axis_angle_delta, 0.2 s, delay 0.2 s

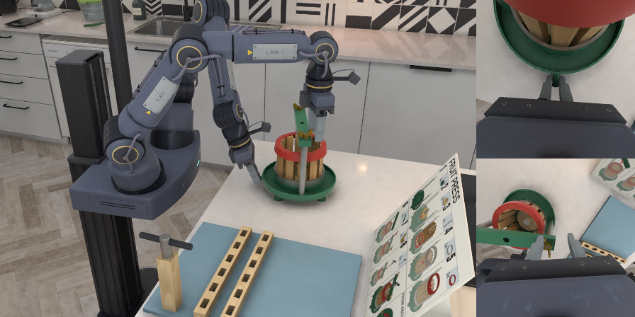R 574 -132 240, 0 0 -100, 40 -92 0, 47. L 403 -55 33, 37 7 -93, 19 -98 0, 13. Base. Camera 643 -1261 789, -21 85 -49, 97 23 -1

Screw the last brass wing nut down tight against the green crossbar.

right position: -1.2 0.3 0.0; rotation: -0.33 -0.88 -0.34 0.2; gripper: 4.7
left position: 0.0 0.0 0.0; rotation: 0.13 -0.99 0.09 0.1; gripper: 0.0
base: 0.0 0.0 0.0
